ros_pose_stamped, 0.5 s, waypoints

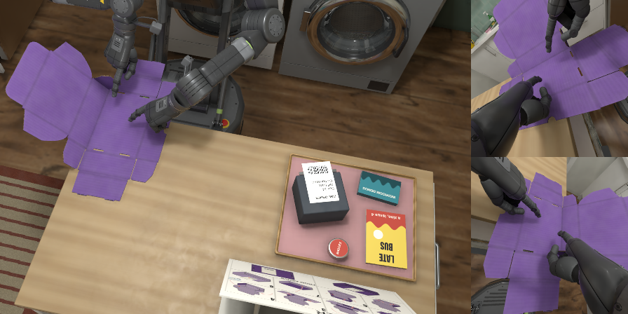R 361 -43 885, -23 14 -96, 89 -37 -27, 0, tips 31 83 88, 27 143 97, 6 41 64, -9 38 58, -21 37 54. L 495 81 843, -6 5 -100, -24 97 6, 0, tips 31 -84 85, 23 -138 103, 5 -40 64, -10 -38 58, -22 -37 55. Base. Camera 1189 370 1988, -48 -5 -87, -19 98 5
right_pose: {position: {x: 0.3606, y: -0.0432, z: 0.8848}, orientation: {x: -0.824, y: -0.550, z: 0.057, w: 0.123}}
right_gripper: {position: 0.0000}
right_thumb: {thumb_x: 0.0312, thumb_y: 0.0828, thumb_z: 0.0876}
right_index: {index_x: 0.0268, index_y: 0.1435, index_z: 0.0967}
right_middle: {middle_x: 0.0055, middle_y: 0.0407, middle_z: 0.0636}
right_ring: {ring_x: -0.0094, ring_y: 0.0380, ring_z: 0.0583}
right_little: {little_x: -0.0213, little_y: 0.0374, little_z: 0.0544}
left_pose: {position: {x: 0.4949, y: 0.0810, z: 0.8429}, orientation: {x: 0.123, y: -0.992, z: -0.027, w: 0.029}}
left_gripper: {position: 0.0000}
left_thumb: {thumb_x: 0.0312, thumb_y: -0.0837, thumb_z: 0.0853}
left_index: {index_x: 0.0229, index_y: -0.1381, index_z: 0.1026}
left_middle: {middle_x: 0.0052, middle_y: -0.0400, middle_z: 0.0643}
left_ring: {ring_x: -0.0102, ring_y: -0.0379, ring_z: 0.0583}
left_little: {little_x: -0.0222, little_y: -0.0375, little_z: 0.0549}
base: {forward: 0.0000, left: 0.0000, turn_left: 0.000}

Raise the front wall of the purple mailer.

right_pose: {position: {x: 0.3656, y: -0.0454, z: 0.8875}, orientation: {x: -0.815, y: -0.560, z: 0.071, w: 0.131}}
right_thumb: {thumb_x: 0.0311, thumb_y: 0.0830, thumb_z: 0.0869}
right_index: {index_x: 0.0265, index_y: 0.1430, index_z: 0.0971}
right_ring: {ring_x: -0.0095, ring_y: 0.0380, ring_z: 0.0584}
right_little: {little_x: -0.0210, little_y: 0.0368, little_z: 0.0550}
left_pose: {position: {x: 0.4916, y: 0.0824, z: 0.8437}, orientation: {x: 0.132, y: -0.990, z: -0.010, w: 0.039}}
left_thumb: {thumb_x: 0.0310, thumb_y: -0.0833, thumb_z: 0.0874}
left_index: {index_x: 0.0271, index_y: -0.1438, index_z: 0.0968}
left_middle: {middle_x: 0.0054, middle_y: -0.0404, middle_z: 0.0641}
left_ring: {ring_x: -0.0095, ring_y: -0.0378, ring_z: 0.0584}
left_little: {little_x: -0.0221, little_y: -0.0375, little_z: 0.0549}
base: {forward: 0.0000, left: 0.0001, turn_left: 0.000}
